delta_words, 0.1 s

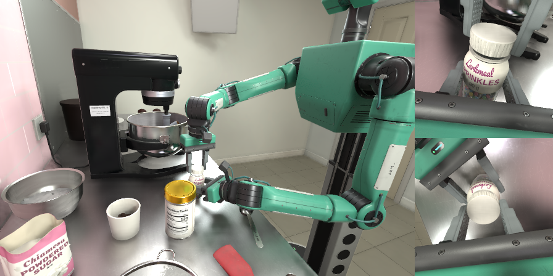R -19 340 651, -1 100 1, -88 0 -47, 47. L -20 403 651, -78 21 58, 60 0 80, 56. Camera 454, 2 33 94, 100 -5 0

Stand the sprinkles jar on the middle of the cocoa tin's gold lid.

R right 2 down 3 cw 26 close 10 L right 0 close 10
